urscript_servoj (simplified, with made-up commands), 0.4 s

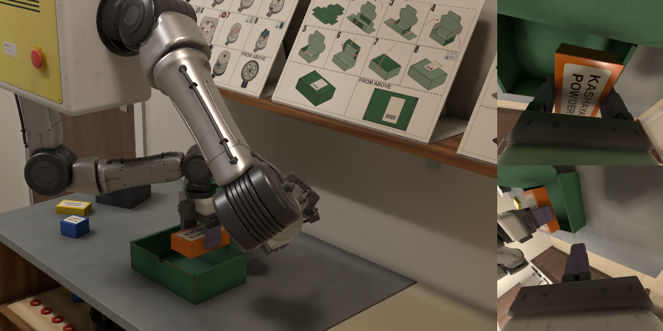R joints -21 55 -20 120 76 -56 19, 240 -253 176, -2 64 -77, 1 -77 -64, 0. L joints -2 -5 -47 98 -5 -100 47, 272 -54 115, 0 1 -100, 2 -100 -1, 68. Torso joints 557. Base. Camera -735 -1294 855, 64 69 -34, 74 -68 1
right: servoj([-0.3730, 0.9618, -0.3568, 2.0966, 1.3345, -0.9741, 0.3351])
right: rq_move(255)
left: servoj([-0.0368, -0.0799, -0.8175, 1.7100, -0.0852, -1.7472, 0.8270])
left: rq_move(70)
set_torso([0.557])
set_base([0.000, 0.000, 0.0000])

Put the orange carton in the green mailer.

right: servoj([-0.3744, 0.9632, -0.3556, 2.0984, 1.3348, -0.9734, 0.3358])
right: rq_move(254)
left: servoj([-0.0321, -0.0694, -0.8274, 1.6158, -0.0727, -1.6500, 0.8467])
left: rq_move(97)
set_base([0.000, 0.000, -0.0001])
